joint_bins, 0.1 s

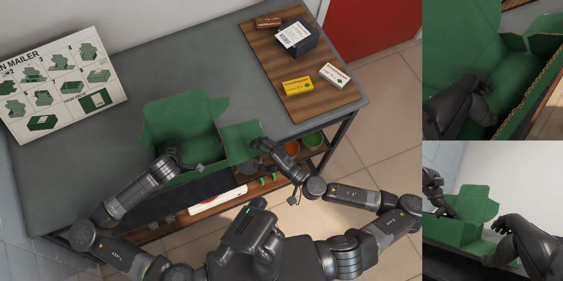R joints 46 62 -59 138 -33 -27 115, 447 -70 910, 49 73 -48, 61 11 78, 66, tips 15 6 124, 21 87 125, 4 87 125, -12 88 122, -27 89 109. L joints 80 54 -58 124 60 -88 51, 484 187 878, -2 1 -100, -98 20 2, 59, tips 15 -9 125, 21 -83 125, 4 -84 125, -12 -85 122, -27 -87 110. Torso joints 169. Base. Camera -51 112 2191, 41 -3 -91, -17 -98 -4

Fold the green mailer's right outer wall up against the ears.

101 123 141 127 84 129 151 175 128 128 128 128 128 128 128 128 128 128 128 128 128 128 128 127 128 128 128 127 129 128 167 128 128 128 128 128 128 128 128 128 128 128 128 128 128 128 129 128 128 128
